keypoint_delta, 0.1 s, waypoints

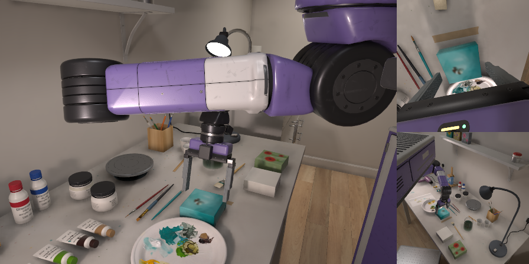R 25 411 625, -10 97 -21, 91 0 -42, 110. Camera 481, 0 35 94, 100 -1 0

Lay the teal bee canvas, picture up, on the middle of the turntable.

R498512500
